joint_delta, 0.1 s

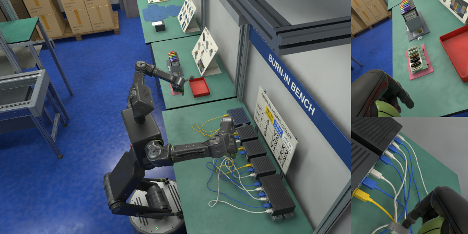R joints 108 28 -120 87 -86 105 -20, 491 -254 132, 1 -2 -100, -31 -95 1, 4, tips 16 32 125, 17 58 126, 7 45 62, -10 43 56, -22 41 51. L joints 125 64 -129 118 -111 101 -38, 427 406 170, 17 0 -99, 1 -100 0, 9, tips 15 -30 124, 15 -64 125, 6 -43 74, -10 -41 66, -21 -39 60. Torso joints 385. Base. Camera -103 -1103 1498, 21 68 -70, 93 -37 -8

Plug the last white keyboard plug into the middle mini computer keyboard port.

R491479505489503501508496t503518495i502483494m500500501r500500500l500500500 L500500500500500500500499t500500500i500500500m500500500l500500500 B500500500
